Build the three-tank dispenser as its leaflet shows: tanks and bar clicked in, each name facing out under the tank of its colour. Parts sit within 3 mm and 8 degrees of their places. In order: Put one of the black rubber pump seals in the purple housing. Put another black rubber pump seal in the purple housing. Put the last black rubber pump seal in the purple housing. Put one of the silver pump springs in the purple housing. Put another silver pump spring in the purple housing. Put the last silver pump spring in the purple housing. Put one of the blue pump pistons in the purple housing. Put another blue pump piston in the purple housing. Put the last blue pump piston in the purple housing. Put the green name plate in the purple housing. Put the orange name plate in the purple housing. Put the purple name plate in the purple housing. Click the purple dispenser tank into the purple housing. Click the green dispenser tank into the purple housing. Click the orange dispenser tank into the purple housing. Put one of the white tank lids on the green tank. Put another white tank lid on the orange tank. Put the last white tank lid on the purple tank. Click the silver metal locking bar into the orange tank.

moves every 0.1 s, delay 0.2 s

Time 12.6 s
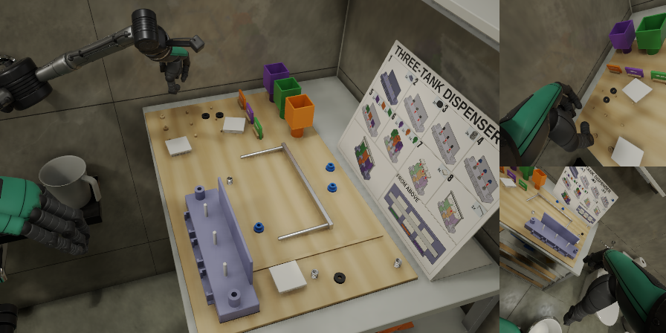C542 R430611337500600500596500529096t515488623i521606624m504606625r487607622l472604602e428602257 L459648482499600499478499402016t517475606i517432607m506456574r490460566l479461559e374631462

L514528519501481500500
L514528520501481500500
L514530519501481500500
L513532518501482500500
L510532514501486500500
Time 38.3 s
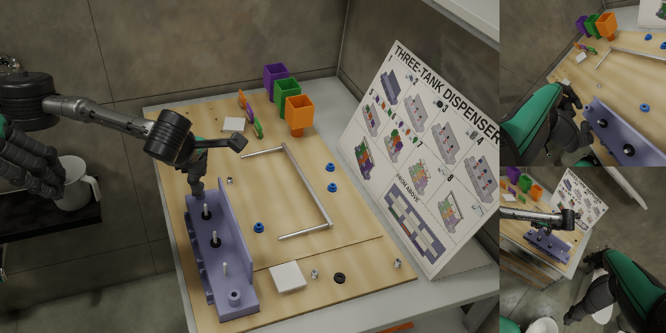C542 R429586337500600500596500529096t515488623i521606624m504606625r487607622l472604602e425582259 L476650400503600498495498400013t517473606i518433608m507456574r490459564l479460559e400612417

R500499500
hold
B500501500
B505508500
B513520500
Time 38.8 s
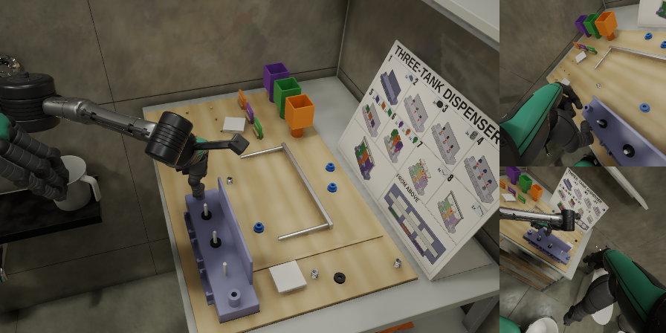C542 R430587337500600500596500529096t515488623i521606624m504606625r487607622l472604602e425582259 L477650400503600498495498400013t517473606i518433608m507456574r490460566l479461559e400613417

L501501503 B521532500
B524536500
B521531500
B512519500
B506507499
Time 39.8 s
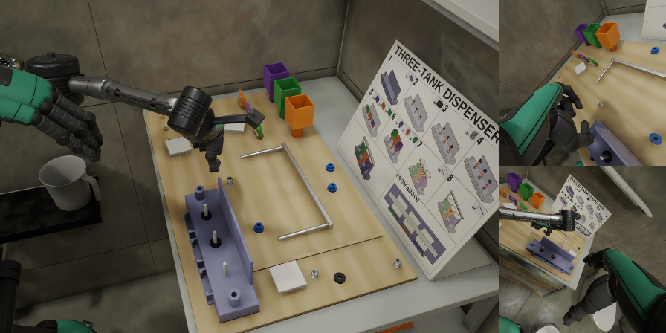C542 R437586353501600501596499528096t515488623i521606624m504606625r487607622l472604602e432582276 L485649416504600498494499400013t517473606i518433608m507456574r490460566l479461559e408613435

L500499500 B537508480
B539508478
B539508478
B539508479
B538509480
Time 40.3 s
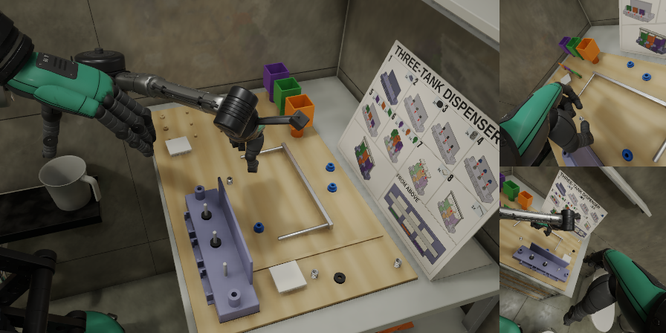C542 R453586357500600500598500521096t515488623i521606624m504606625r487607622l472604602e442582279 L505650416503600498487498401013t517473606i518433608m507456574r490460566l479461559e428613439

B535508481
B530507484
B524505487
B518504490
B511502494
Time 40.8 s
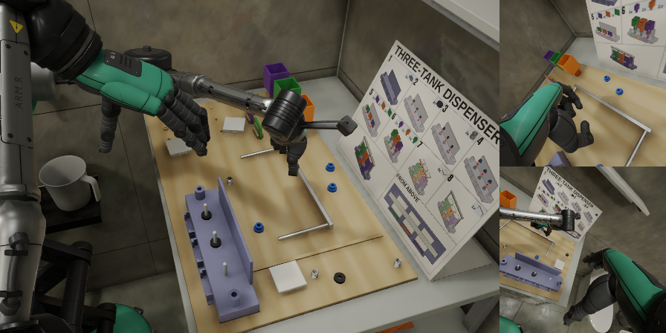C542 R469587358500600500599500515096t515488623i521606624m504606625r487607622l472604602e453582281 L525650414503600497481498402013t517473606i518433608m507456574r490460566l479461559e449613441

hold
hold
hold
hold
hold
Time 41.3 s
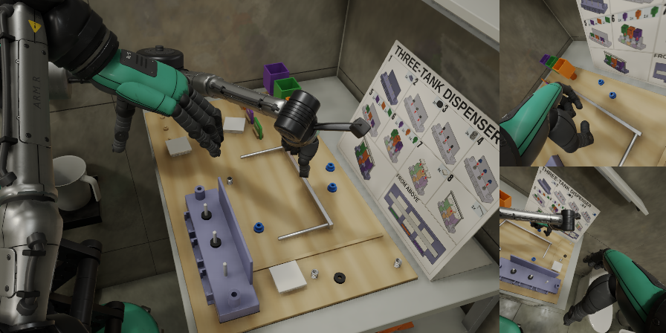C542 R472586358500600500599500514096t515488623i521606624m504606625r487607622l472604602e456582281 L529650413503600497480498402013t517473606i518433608m507456574r490460566l479461559e456613441

hold
hold
hold
L502502492500505500500t500501500i500498500e501497498
L504506484500510500500t499504500i499496500e501494496
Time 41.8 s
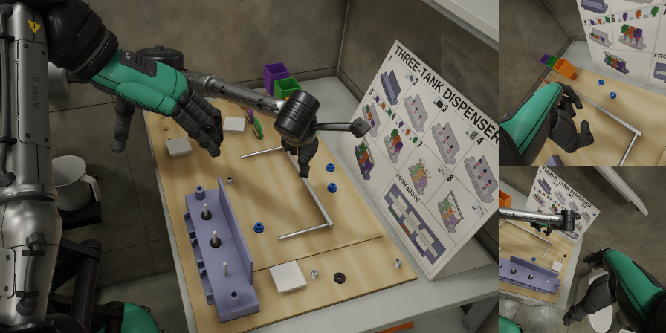C542 R472586358500600500599500514096t515488623i521606624m504606625r487607622l472604602e456582281 L529650413503600497480498402013t517473606i518433608m507456574r490460566l479461559e456613442

L507510476501515500500e501496493
L508510473501518500500
L508512471501520500500t500501500
L509511471500520500500
L509512471500519500500
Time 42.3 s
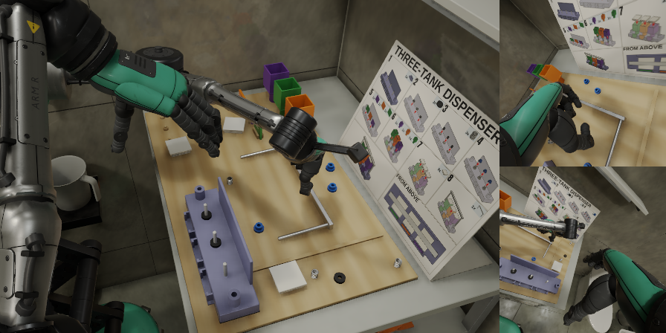C542 R472587358500600500599500514096t515488623i521606624m504606625r487607622l472604602e456582281 L532654404502600498459499409019t516477606i517429608m507456574r490460566l479461559e456612439

L508512471500519500500
L508511471500520500500
L509511471500520500500
L509512470500520500500e500496486
L508512470501519500500e499494486
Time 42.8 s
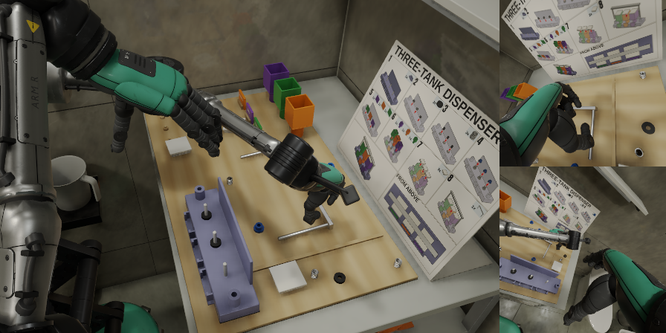C542 R472586358500600500599500514096t515488623i521606624m504606625r487607622l472604602e456582282 L536660389500600498431499428019t517477606i517429608m507456574r490460566l479461559e456614432

L509511471500519499500e500497485
L508513471500519500500
L509515471500519500500
L508518472500518500500
L506521480500513499500
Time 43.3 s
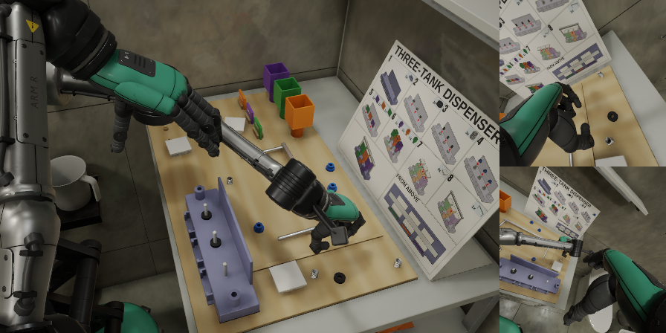C542 R472586358500600500599500514096t515488623i521606624m504606625r487607622l472604602e456582281 L540667374499600499411499455019t517477606i517429608m507456574r490460566l479461559e456613424

L503522489500508499500
L501516496
hold
hold
hold
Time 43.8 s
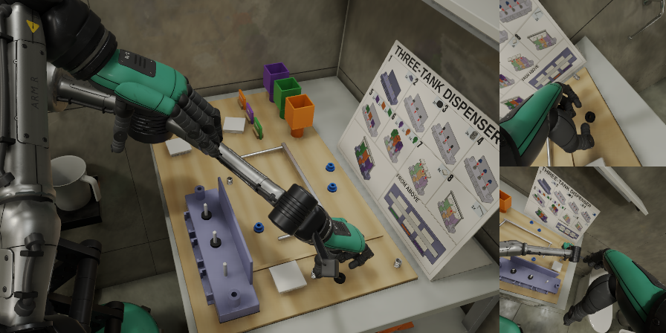C542 R472586358500600500599500514096t515488623i521606624m504606625r487607622l472604602e456582281 L542676367499600499405499470019t517477606i517429608m507456574r490460566l479461559e455618417

L500503500
L500507499
L499510499
L499510499
L500509499
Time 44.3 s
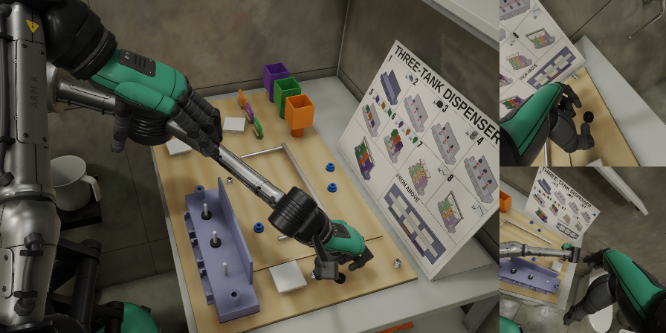C542 R472586358500600500599500514096t515488623i521606624m504606625r487607622l472604602e456582281 L543677367500600499405499470019t517477606i517429608m507456574r490460566l479461559e454618416

L500508500
L500505500
hold
hold
hold
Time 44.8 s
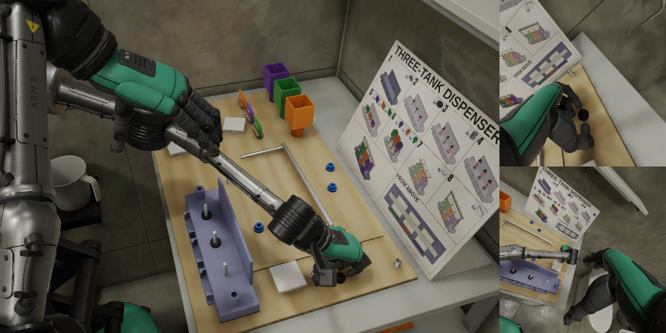C542 R472586358500600500599500514096t515488623i521606624m504606625r487607622l472604602e456582281 L543681367500600499405500470019t517477606i517429608m507456574r490460566l479461559e454620415

hold
L499501500
hold
Li500500499
L500501500
Li500501500
hold
Lt500497500i500502501
L500501500t501495500i501505500
hold
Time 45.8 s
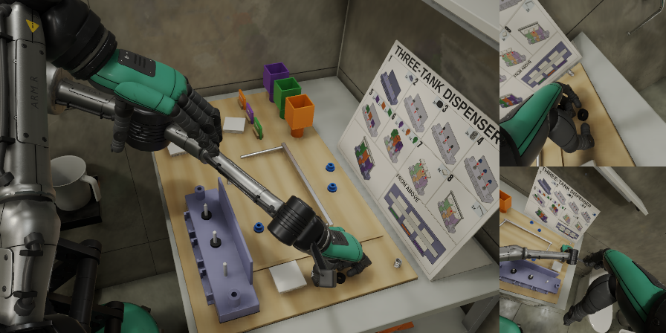C542 R472586358500600500599500514096t515488623i521606624m504606625r487607622l472604602e456582281 L542682367500600499405500470019t517477606i517429607m507456574r490460566l479461559e454620414

Li501505500
L499501500i500504501
Lt500499500i500504501
Lt500498500i500504500
L499502500t500497500i500505500
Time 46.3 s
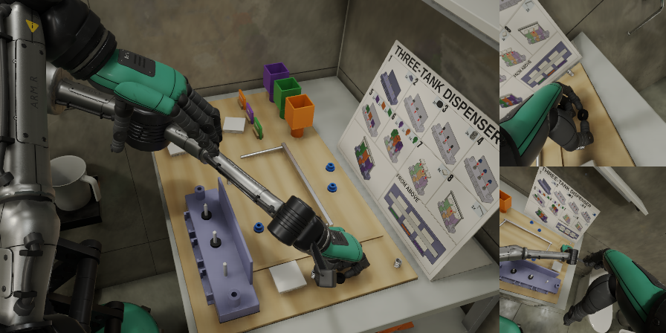C542 R472586358500600500599500514096t515488623i521606624m504606625r487607622l472604602e456582281 L542682367500600499405500470011t517472606i518435607m507456574r490460566l479461559e454621414

L499502500t500496500
Lt500500499i500501500
Lt500498499i500503499m500500498r500500498l500500498
Lm500500497r500500497
Lt501497499i501504499m500500497l501500497
Lt501497499m500500497r500500497
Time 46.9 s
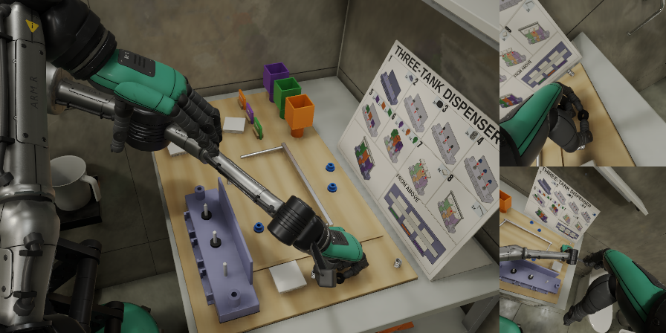C542 R472586358500600500599500514096t515488623i521606624m504606625r487607622l472604602e456582281 L543682367500600499405500470008t517470606i518438607m507456574r490460565l479461559e454621415

Lm500500497r500500497l501500498
Lt500497499m500500497l500500498
Lm500500497r500500497l500500498
hold
L500498500m500500497r499499498l500499498
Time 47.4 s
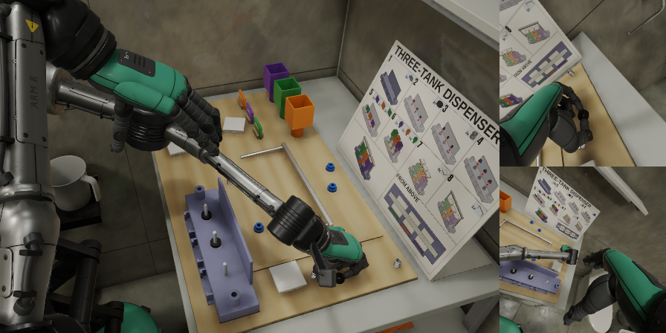C542 R472586358500600500599500514096t515488623i521606624m504606625r487607622l472604602e456582281 L542682367500600499405500470007t518469606i518438607m507456569r491460561l479461555e454621415

L500495500
L500486499
L499474499499498499500i501505498r500499499l500499499
L496466497497494497500
L493465495495489495500
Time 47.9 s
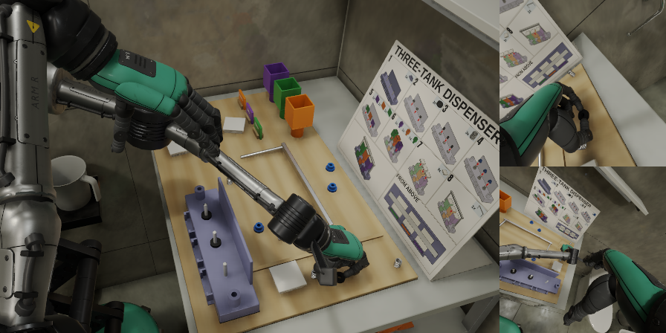C542 R472586358500600500599500514096t515488623i521606624m504606625r487607622l472604602e456582281 L542680367500600499405499470007t518469606i518438608m507456565r490459558l479460553e454620415

L491472492493485494500
L490479491492483493500
L489487491492483493500
L488491491493483493500e500498499
L487492492494483493500
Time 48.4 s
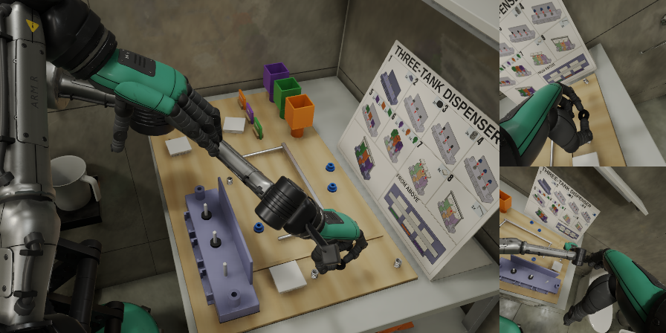C542 R472586358500600500599500514096t515488623i521606624m504606625r487607622l472604602e456582281 L539665364509599491412504452007t518469606i519438608m507456565r490459557l478459552e455616420

L483491492495482495500
L479491494495482497500
L475491495496481499500e499497493
L471491498497481501500e501490493
L467490499499481504500e500484492
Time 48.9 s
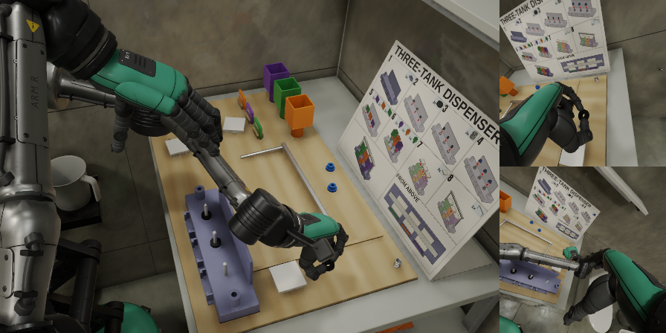C542 R472586358500600500599500514096t515488623i521606624m504606625r487607622l472604602e456582281 L532661360523596485432505427007t518469606i519438608m507456565r490459557l478459552e455615419

L464490501500481506500e500481493
L461490503501482508500e500480494
L459491505502483510500e500481495
L459491506502483511500e500481495
L458493506502483512500e499476496
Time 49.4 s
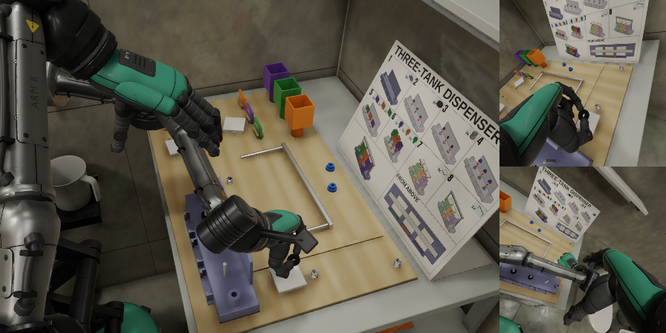C542 R472586358500600500599500514096t515488623i521606624m504606625r487607622l472604602e456582281 L516656360522597491459501409007t518469606i519438608m507456565r490459557l478459552e456609416

L458494507502484513500e498470497
L461501507502485512500e497473498
L466513506502487510500e498488499
L475523504501490508500e500504499
L487526502e502514497
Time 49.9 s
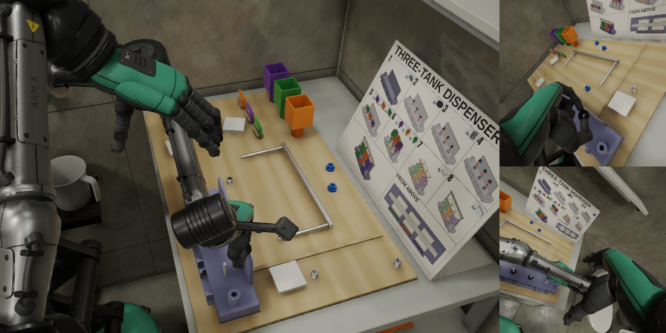C542 R472586358500600500599500514096t515488623i521606624m504606625r487607622l472604602e456582281 L495653363506600498486499401007t518469606i519438608m507456565r490459557l478459552e455597415

L496520500500498503500e501515498
L499511500
hold
hold
hold
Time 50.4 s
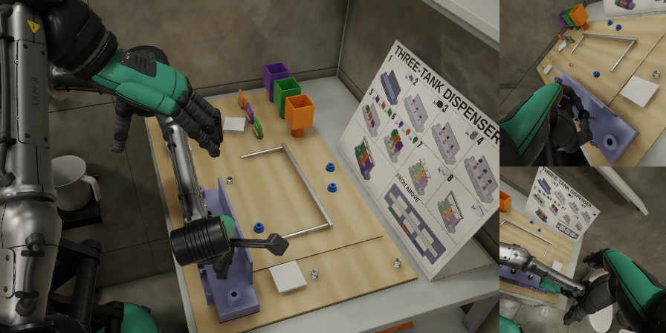C542 R472586358500600500599500514096t515488623i521606624m504606625r487607622l472604602e456582281 L488663364499600500495499400007t518469606i519438608m507456565r490459557l478459552e455601415

hold
L499502501
L498504502
L498505502499500500500e501506505
L499504501e501508503
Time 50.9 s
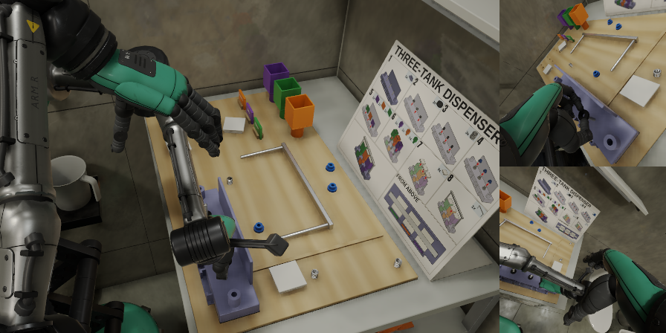C542 R472586358500600500599500514096t515488623i521606624m504606625r487607622l472604602e456582281 L488664365499600499495499400007t518469606i519438608m507456565r490459557l478459552e455601415

L500505500
L500506500
L500506499
L500506500
L500505500
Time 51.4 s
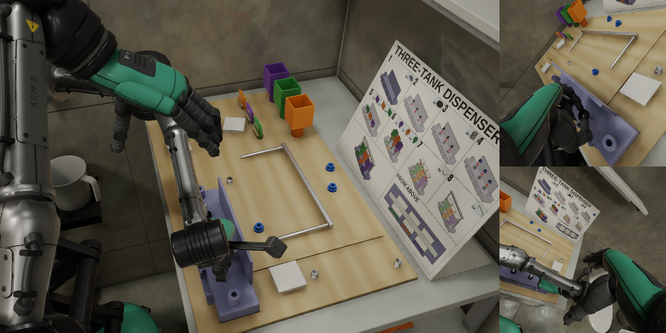C542 R472586358500600500599500514096t515488623i521606624m504606625r487607622l472604602e456582281 L488666365499600499495498400007t518469606i519438608m507456565r490459557l478459552e456604416

L500505500e500507500
L499506500e500509500
L499506500e500508500
L500506500e500505500
L500506500
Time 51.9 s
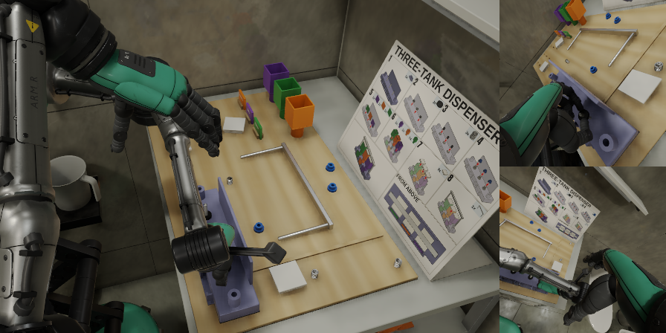C542 R472586358500600500599500514096t515488623i521606624m504606625r487607622l472604602e456582281 L488669365499600499495499400007t518469606i519438608m507456565r490459557l478459552e456606416

L500506500
L500505500
L500505500
L499505500e500508500
L499506500e500510499
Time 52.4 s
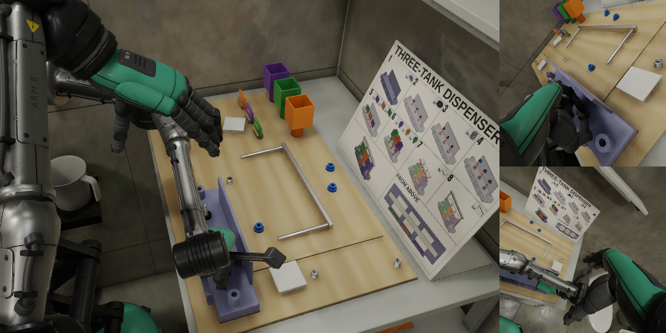C542 R472586358500600500599500514096t515488623i521606624m504606625r487607622l472604602e456582281 L488672365499600499495498400007t518469606i519438608m507456565r490459557l478459552e455608416

L500506500e499509500
hold
hold
hold
hold
